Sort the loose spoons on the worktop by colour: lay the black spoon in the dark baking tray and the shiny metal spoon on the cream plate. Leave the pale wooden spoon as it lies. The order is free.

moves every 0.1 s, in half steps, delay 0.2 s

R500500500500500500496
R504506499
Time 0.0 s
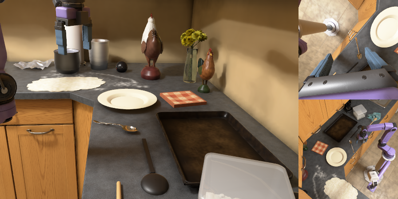C520 R447545462499600505552497586094e405487407

R510518500499500496482
R523538501497500492500
R534560503496498488467
R544578500495498486500
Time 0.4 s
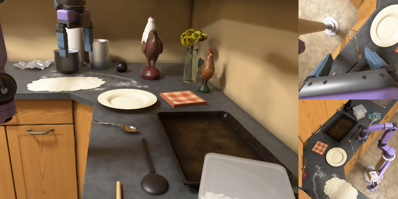C520 R449548462501600504552496586082e405487408

R552588500496498483486
R556594502494498482500
R556596502493498480487
R556594502493498480500
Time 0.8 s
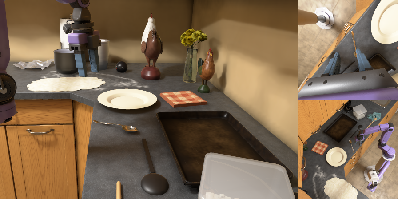C520 R460569463513599500549494587047e412487416

R554594501494498482500
R552590500494498482500
R546582499496498483500
R534564500498500487500
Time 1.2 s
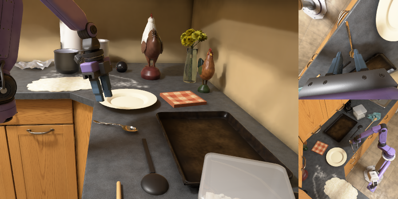C520 R471587463525597495547492588034e420488425

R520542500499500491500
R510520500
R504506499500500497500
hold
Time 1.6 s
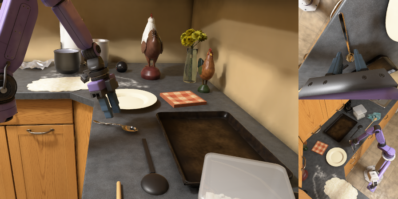C520 R477599463533594494546490588034e429493435

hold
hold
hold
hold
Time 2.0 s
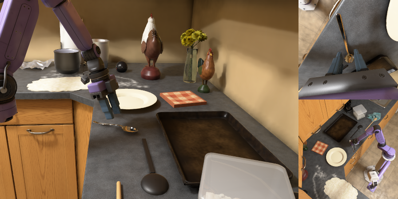C520 R477600462534594494546489588034e429493435

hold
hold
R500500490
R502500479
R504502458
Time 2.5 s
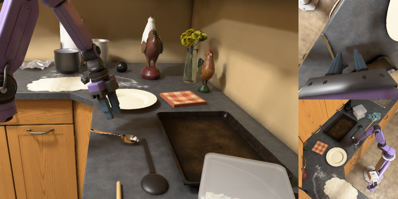C520 R477599462534594494546489588034e429493435

R506504439
R511512429
R514522431501502502500
R514532454
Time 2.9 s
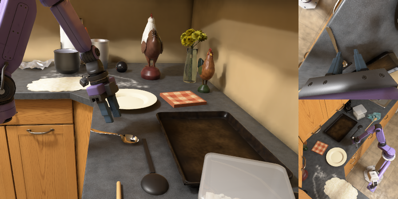C520 R478600454534594494546489588034e429492430

R513538481
R509532496
R507520500
hold
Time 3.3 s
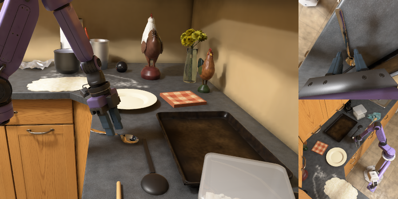C520 R481606444533594494546489588034e435494427

hold
R500500500
hold
R500500500498500501466
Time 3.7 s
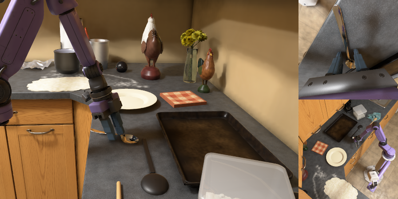C520 R482609444533594494547489588034e438496428

hold
R500500500
hold
hold
hold
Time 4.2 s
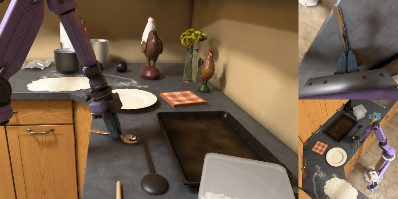C520 R482609443532594494547490588005e438496428

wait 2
R500488500
R501472502
R501450509500496500500
R502434520500492500500
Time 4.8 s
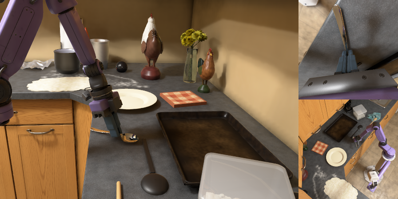C520 R482607444532594494547490588005e437495428

R502434550500482500500
R501448580500472503500
R503468601500468503500
R503488608501468504500
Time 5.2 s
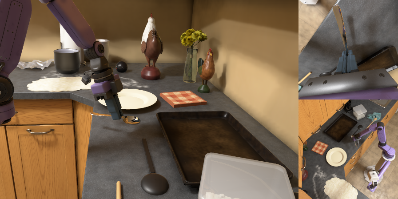C520 R482594452533594497538490592005e428491425

R502498609501470504500
R503498608500470503500
R505498610501468502500
R503498611502468503500
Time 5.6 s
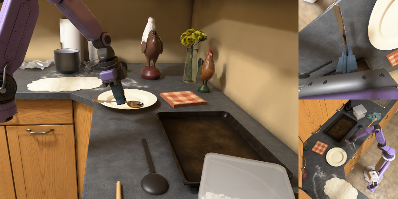C520 R483591475529596504515491598005e430493434

R502500609501468504500
R503500608500468503500
R502504606501470502500
R501510605502470503500
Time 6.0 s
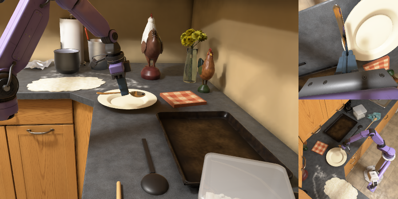C520 R484591500524596511491491599005e434499448

R502524592502472503500
R503532574501476502500
R503532545500484500500
R500526520500490500500
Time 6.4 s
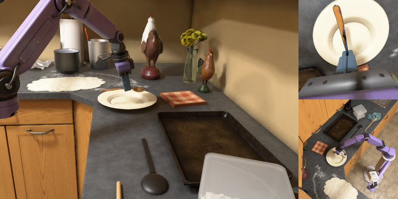C520 R484595521519597516470490595005e437508461

R501516504
hold
hold
hold
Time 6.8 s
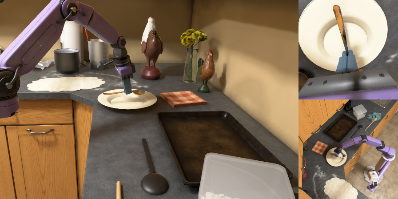C520 R484599525518597517464490593005e439513467

R500506497
R500516500
R500526500
R500528500e508516501
R500522500
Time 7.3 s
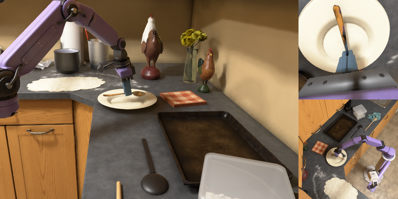C520 R484602525518597517464490593005e440514467

R500514500500498500521
R500506500
hold
hold
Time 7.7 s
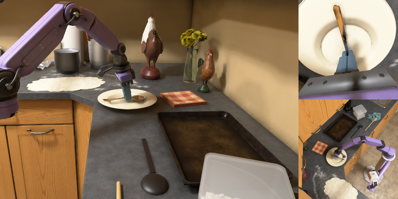C520 R484606525518597517463490592011e441517468

hold
hold
R500490500
R498476497
R498458484502498499500
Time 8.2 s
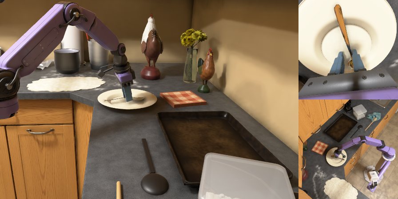C520 R484606525518597517463490592026e441517467

R502446464502492499500
R509450437500482497500
R516464415499474496500
R520480404499470496500
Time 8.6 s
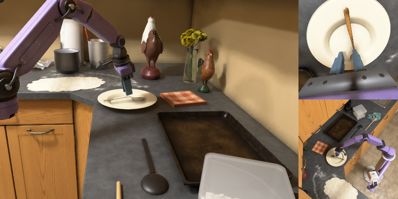C520 R484596519518597519459490591026e439511462

R519492403499470496503
R520498400499470496500
R522500401501468494504
R522500401500468493500
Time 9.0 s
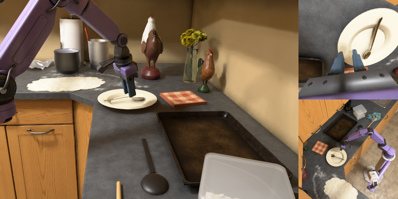C520 R488593498517596523440492579026e439503446

R522500401498468494504
R521500402499468496500
R521500399499468496500
R521500399500468493500
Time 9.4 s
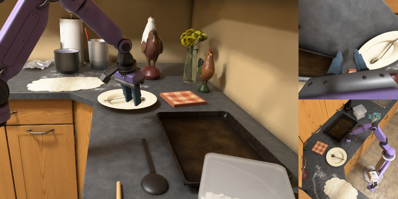C520 R494593474515595527420495560034e441499426

R521500399500468493500
R521500402499468496500
R521500402499468496500
R521500399500470493500
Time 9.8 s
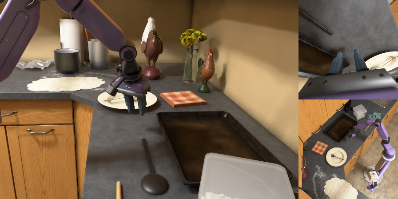C520 R498592454513594530409498542034e442498415

R521500399500470493500
R521500399499468496500
R521502399499468496500
R520506400500468493500
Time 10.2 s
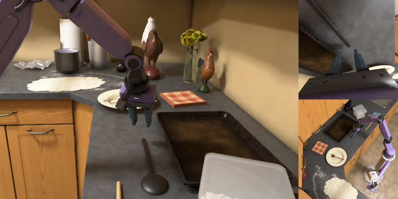C520 R503592432509594533402502520034e444499402

R520510404500468493500
R520518414499472496500
R516526430499476496500
R510526459499484496500
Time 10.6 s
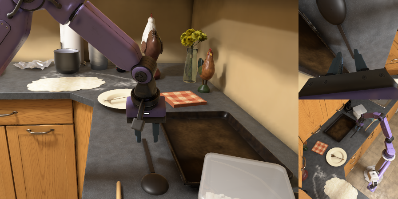C520 R507594411505593535400507496034e447503390

R503522483499490498500
R502514496
hold
hold
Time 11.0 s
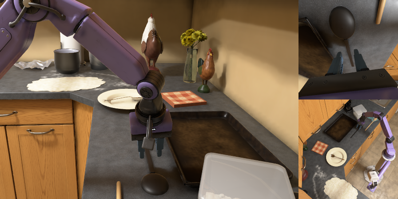C520 R509599403503593535401508485034e452507385

hold
R499510506
R503522510
R503534515
R504540517
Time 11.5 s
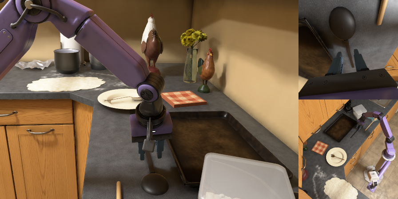C520 R509601403503594535401508485034e452508385

R502534513e511522502
R501522509
R500510503
hold
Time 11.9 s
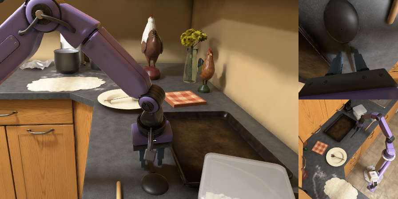C520 R510608406502594535401508485034e456512386

R500500500
hold
R500500500500500500466
hold
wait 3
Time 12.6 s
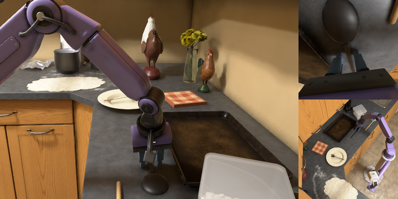C520 R510609407503594535401508485034e456513386

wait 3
R500490500
R502476499
R507454503500502500500
R515438507500508500500
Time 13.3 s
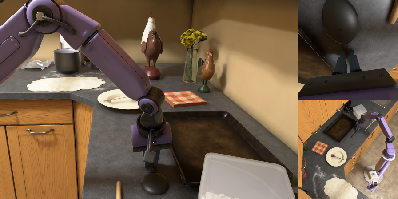C520 R510608407503594535401508485013e456513386

R538434519500518500500
R562442532500526500500
R579464542500530500500
R589484545500532500500
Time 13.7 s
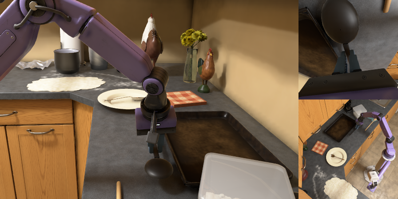C520 R516595410506594535400508495013e454509389

R590494547500530500500
R592500547502530499500
R591508545500532497500
R587516543499532498500
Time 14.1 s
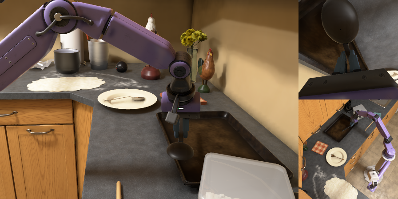C520 R532591418512594533401508515013e462515396

R573530537500528500500
R553542526500522500500
R532538514499516498500
R513526505499510498500
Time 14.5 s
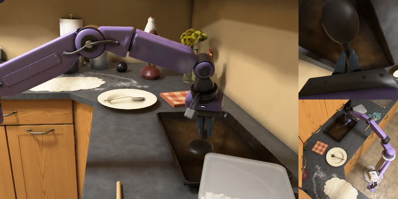C520 R551595428519594529407508537013e474530405

R503512500
hold
hold
R500508500
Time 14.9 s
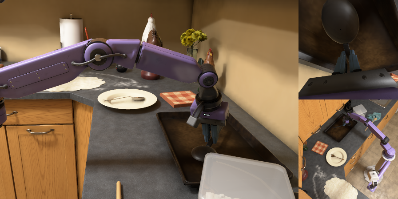C520 R555601429522594527411508545013e476535408

R500516500
R500524500
R500528500
R500524500
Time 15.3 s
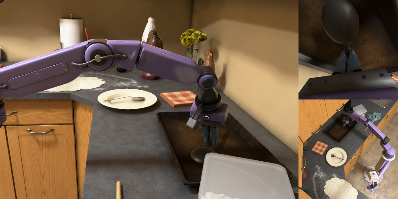C520 R555603429522594527411508544013e477537407

R500516500
hold
R500502500
hold
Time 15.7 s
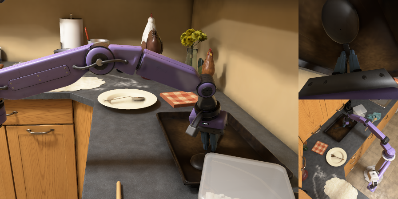C520 R555608429522594527411508545013e477538408

hold
R500500500500500500517
hold
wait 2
R499498498
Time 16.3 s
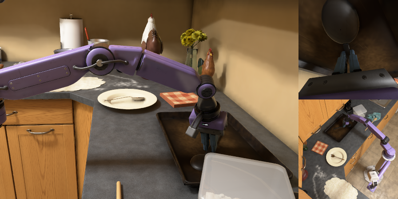C520 R555608430522594527411508544030e477538408

R498490497
R495480493
R490464490
R484448484500500500540
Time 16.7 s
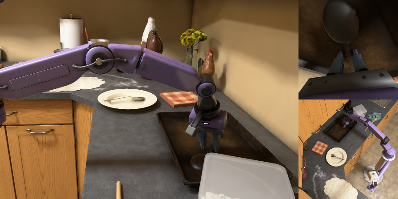C520 R555607429522594527411508545030e477537407

R475434479500500500540
R470426475500500500540
R470430479500500500540
R474442481501500502540
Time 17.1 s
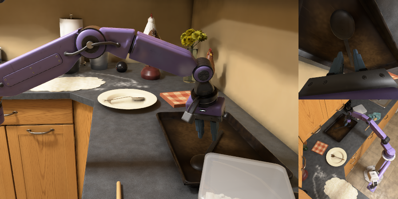C520 R550594425523594527411509545031e473528405

R482460488501500502524
R489478491
R495490496
hold
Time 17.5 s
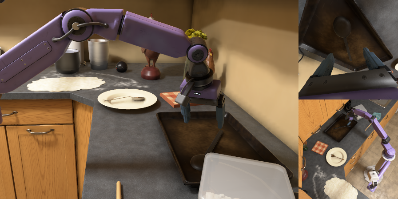C520 R546583422522594527411508545093e467518402

hold
hold
hold
hold
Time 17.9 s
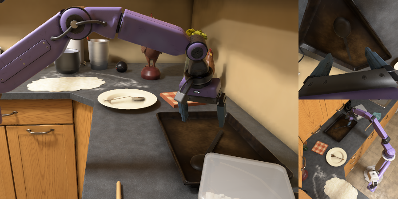C520 R545582421522594527411508545093e466517401

hold
hold
hold
hold
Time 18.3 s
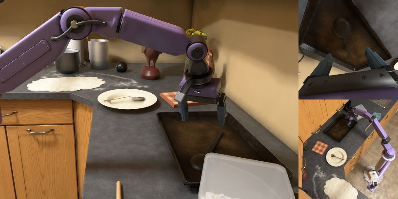C520 R545582421522594527411508545093e466517401

hold
hold
hold
hold
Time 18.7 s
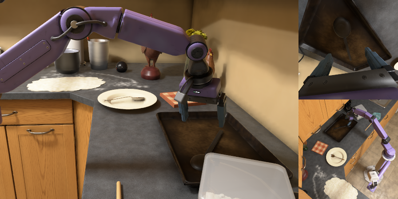C520 R545582421522594527411508545093e466517401

done
